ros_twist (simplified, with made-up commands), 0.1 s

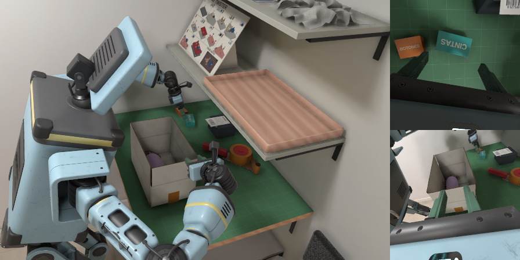R 410 -173 1124, -1 93 -38, 100 1 0, 36. L 627 450 906, 35 -9 -93, -24 -97 0, 106. Base. Camera 24 -946 1861, 36 73 -58, 92 -39 7

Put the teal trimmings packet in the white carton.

right_twist: {linear: {x: 0.000, y: 0.000, z: 0.000}, angular: {x: 0.00, y: 0.00, z: 0.00}}
right_gripper: {position: 0.036}
left_twist: {linear: {x: 0.133, y: 0.007, z: -0.142}, angular: {x: 0.00, y: 0.00, z: 0.00}}
left_gripper: {position: 0.106}
cmd_vel: {linear: {x: 0.000, y: 0.000}, angular: {z: 0.00}}
